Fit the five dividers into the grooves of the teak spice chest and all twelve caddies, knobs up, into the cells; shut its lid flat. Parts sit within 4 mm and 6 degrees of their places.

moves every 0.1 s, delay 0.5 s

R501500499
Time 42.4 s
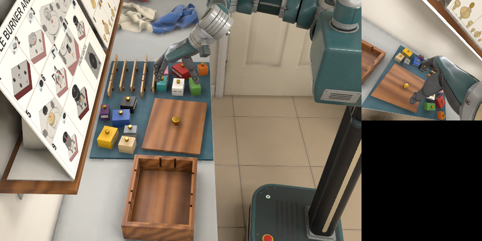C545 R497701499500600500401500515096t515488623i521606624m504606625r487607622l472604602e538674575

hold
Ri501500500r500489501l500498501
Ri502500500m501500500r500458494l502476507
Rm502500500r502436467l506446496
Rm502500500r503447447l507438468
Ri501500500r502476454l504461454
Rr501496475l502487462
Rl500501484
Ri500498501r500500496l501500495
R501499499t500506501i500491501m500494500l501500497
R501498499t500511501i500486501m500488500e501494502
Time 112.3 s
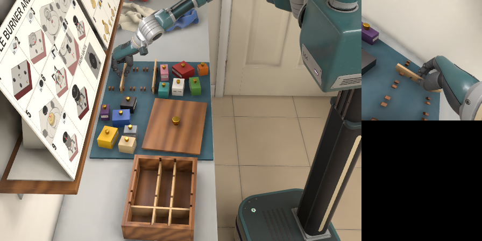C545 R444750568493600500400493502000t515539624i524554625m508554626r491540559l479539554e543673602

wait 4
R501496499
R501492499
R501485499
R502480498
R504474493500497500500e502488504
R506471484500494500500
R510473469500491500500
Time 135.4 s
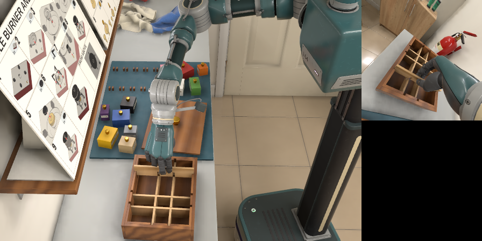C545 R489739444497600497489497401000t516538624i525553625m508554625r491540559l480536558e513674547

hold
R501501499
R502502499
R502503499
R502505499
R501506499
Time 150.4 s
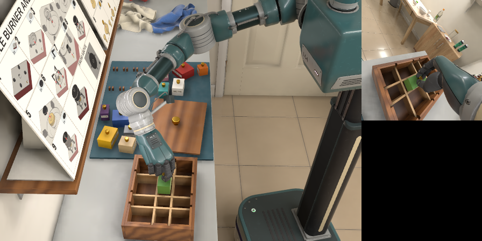C545 R488735436505600492556491417004t515536624i524553625m506557626r490540558l480538556e514679525

R502505499
R502505500
R502506500
R501506500
R501506499
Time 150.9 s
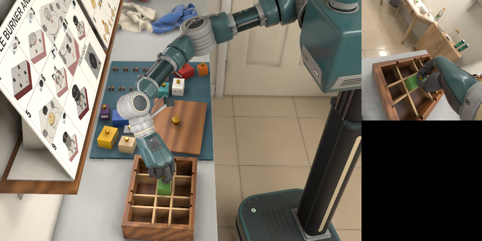C545 R488738436505600492556491417004t515536624i524553625m506557626r490540558l480538556e515681524

R501505499
R502505500e500500496
R502505500
R501506500
R501506499
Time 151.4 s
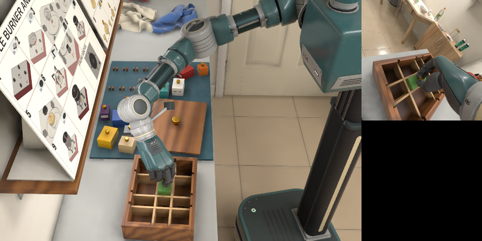C545 R488741436505600492556490417004t515536624i524553625m506557626r490540558l480538556e515683524

R501506500
R501504500
hold
hold
Rt501510497i499496499m500494498l500499501
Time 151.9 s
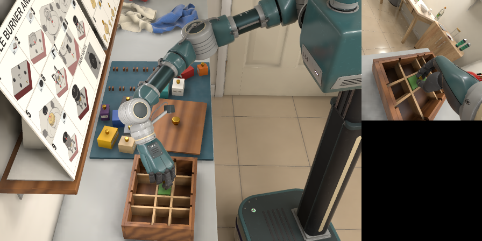C545 R488745436505600492556491417004t515536624i524553625m506557626r490540558l480538556e516684523

R501499499t500503499i500498499m500498499l500500501
R502497499t500499500i500501500m500501500l500501500
R502494499t500499500m500501500l500501500
R501483500t500498500i500502500m500502500
R501474503t500498500i500503500m500502500
R503474519t500494500i500508500m500506499r500500501
R504481537501501500500t500495500i499509500r500498503l501500502e493489543
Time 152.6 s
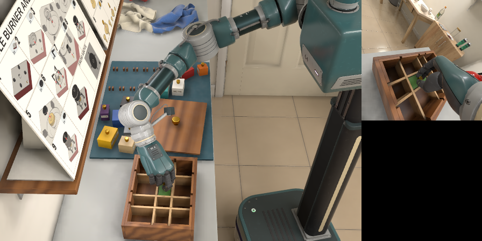C545 R488746436505600492556491417005t515536624i525554625m506557626r490541558l479537556e516684523

R504490552t501497500r500499506l500500503e496491555
R505496558501502500500r500500505l500501503
R506501560
R506501559501502500500r500500502
R505501558r500500502e513497552
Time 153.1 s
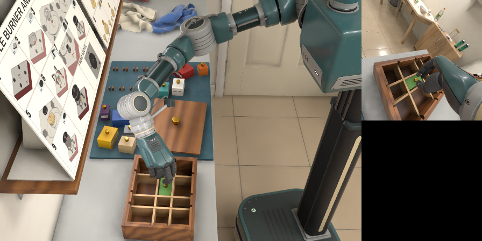C545 R489737440504600492556491417014t514531624i524559625m506562626r490541559l479538556e513680533

R505502558501502500500m501500500e515493550
R505502559501502500500
R506501559502502500500
R506501559502502500500
R505500558
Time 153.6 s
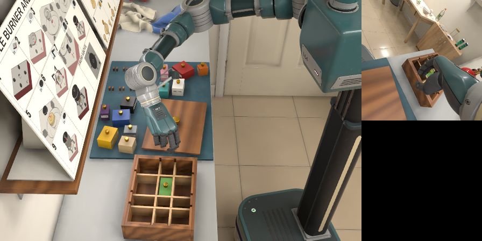C545 R490735469503600493553492415020t515530624i523564625m506565625r490540565l478539559e517678562

R505501558501502501500e526493538
R505501558e527490536
R505501558501502500500e528491533
R505501558501502500500e527491529
R505501559
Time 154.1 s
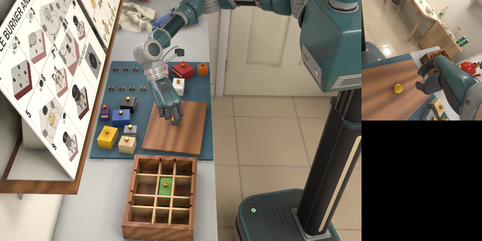C545 R493736499502600494550494413020t515530624i523564625m507565625r490540566l479539559e528676586

R505500558501501500500
R505502555501501500500
R505504549501502500500
R504509537
R503512523
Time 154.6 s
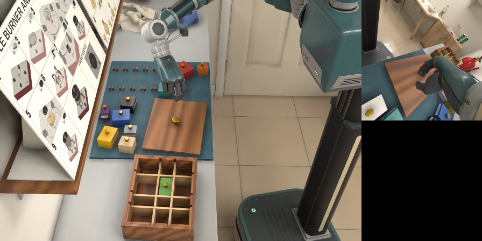C545 R495737529501600495547495412020t515530624i523564625m507565625r490540566l479539559e543671602

R502509510501500500500
R501503503
hold
hold
hold
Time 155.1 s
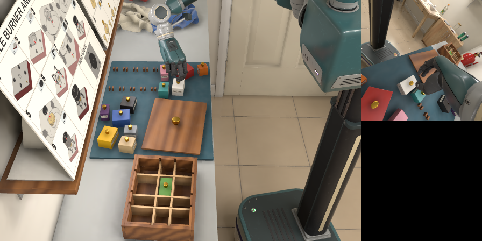C545 R497740554501600496545496411020t515530624i523564625m507565625r490540566l479539559e552669609

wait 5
R501505498t500504500i500495500m500495500
R501510498501500501500
R501513498i500495500m500495500
R501511499t500503500i500495500m500495500
Rt500503500i500495500m500495500
R501502500t500503500i500494500m500499500
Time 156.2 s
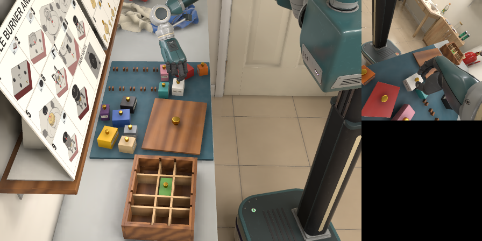C545 R497742555501600496545497411020t515530624i523564625m507565625r490540566l479539559e552669609

Rt500499500i500497500m500499500
Rt500505499i499497499m499497499
Rt501509497i499496498m499494498r500500497l501500497
Rt501510497
Rt501510497i499495498m500494498r500500497
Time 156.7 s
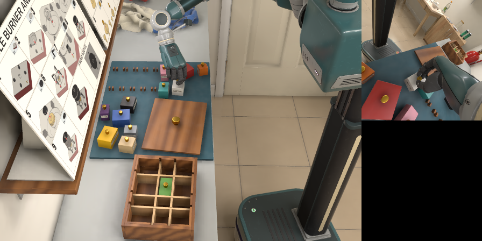C545 R496747555500600497545498411008t515534624i524557626m507557626r490540566l479539559e551671608

Rr500500497l501500497
Rr500500497
Rl501499500
hold
hold
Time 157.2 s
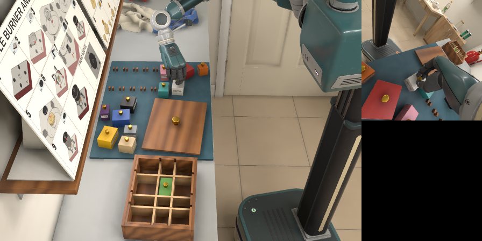C545 R496747555500600497545498411005t515536624i524555625m506556625r490540563l479539557e551671608

Rl501499501
Rl501499501
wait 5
R501489498500502500500
R501478496500504500500
R499465490500509500500
R498462482500513500500e505486505
R494469467500516500500
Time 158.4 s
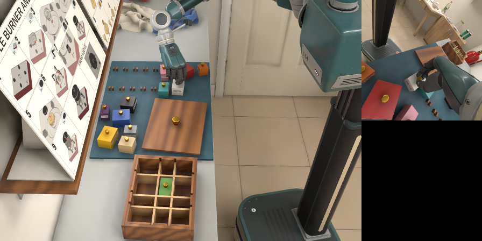C545 R496747555500600497545498411005t515535624i524555625m506556626r491540560l480537556e551671608

R492482454500518500500
R491492447500520500500
R491495448500521500500
R493497451500520501500
R493497453499520501500
